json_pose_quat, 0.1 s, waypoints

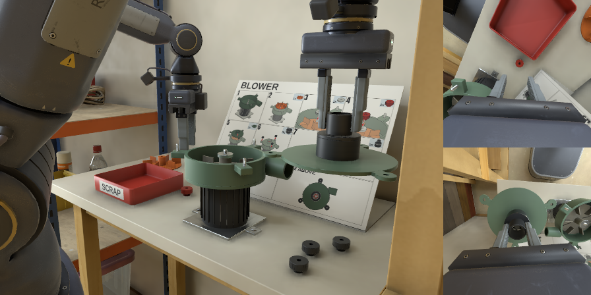R 468 -339 227, 0 0 -100, -20 98 0, 35. L 511 44 132, 0 -1 -100, 84 55 0, 45. Base. Camera -8 -564 304, 70 68 -23, 69 -72 0
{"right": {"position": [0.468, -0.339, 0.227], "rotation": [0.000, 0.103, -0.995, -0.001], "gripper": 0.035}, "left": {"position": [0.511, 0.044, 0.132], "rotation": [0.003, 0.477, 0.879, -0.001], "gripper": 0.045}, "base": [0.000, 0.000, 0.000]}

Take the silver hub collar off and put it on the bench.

{"right": {"position": [0.469, -0.339, 0.229], "rotation": [-0.001, 0.100, -0.995, -0.003], "gripper": 0.025}, "left": {"position": [0.503, 0.010, 0.169], "rotation": [-0.001, 0.410, 0.912, 0.000]}}
